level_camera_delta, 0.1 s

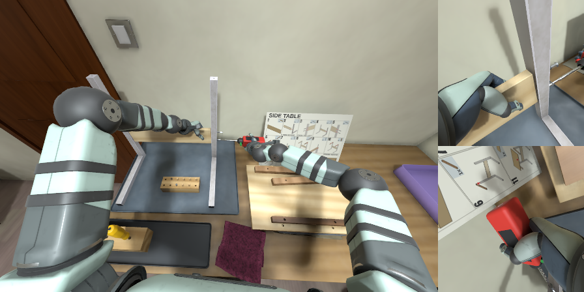R 161 536 532, -11 -5 99, 0 100 5, 7, tips 16 28 100, 18 51 102, 4 45 101, -10 53 101. L -73 514 514, 47 88 -2, -6 0 -100, 9, tips 10 -22 104, 17 -43 105, 3 -43 105, -10 -43 102. Base. Head 6 48. Camera 698, 1 76 65, 100 -1 0

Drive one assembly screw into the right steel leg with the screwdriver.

R498499500500500500493t504534480i499477490m500493497r500495499 L500500499500500500491t507451469i498526482m502518489r501508496 B500500500
